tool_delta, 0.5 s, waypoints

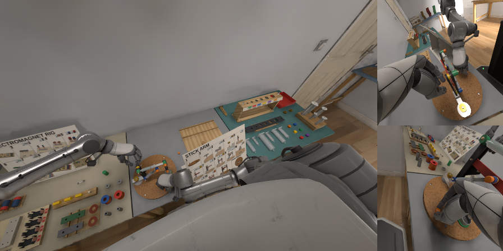R -140 819 159, -5 99 -14, -94 0 33, 2, tips 16 37 134, 17 63 135, 7 48 68, -11 46 60. L -286 642 249, 8 98 -20, -94 0 -35, 11, tips 16 -37 134, 25 -64 136, 7 -64 135, -11 -65 131. Base. Head -24 52. Camera 856, 0 79 61, 100 0 0

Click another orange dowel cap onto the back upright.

R502499499500481496498t501509497i501491497m500500499r500502499 L500500500500500500501t500500500i500500500m500500500r500500500 B500500500
